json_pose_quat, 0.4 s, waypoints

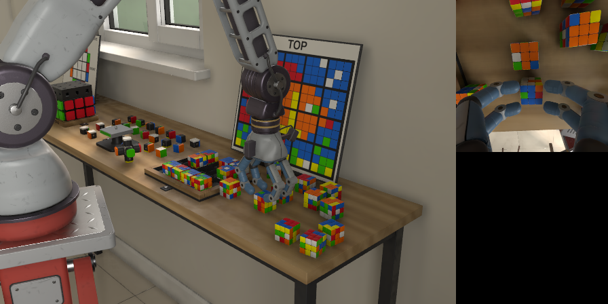R 370 -471 811, 0 0 -100, -94 -34 0, 33, tips 18 -25 131, 18 25 130, -18 25 131, -18 -25 130. Base. Camera -568 -62 1286, 89 -31 -34, -34 -94 -2
{"arm": {"position": [0.370, -0.471, 0.811], "rotation": [0.000, 0.818, -0.575, 0.001], "gripper": 0.033, "thumb": [0.018, -0.025, 0.131], "index": [0.018, 0.025, 0.130], "middle": [-0.018, 0.025, 0.131], "ring": [-0.018, -0.025, 0.130]}, "base": [0.000, 0.000, 0.000]}

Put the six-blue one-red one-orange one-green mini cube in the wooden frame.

{"arm": {"position": [0.370, -0.471, 0.810], "rotation": [0.001, 0.818, -0.575, 0.001], "gripper": 0.014, "thumb": [0.018, -0.020, 0.129], "index": [0.018, 0.019, 0.129], "middle": [-0.018, 0.018, 0.129], "ring": [-0.018, -0.018, 0.129]}}
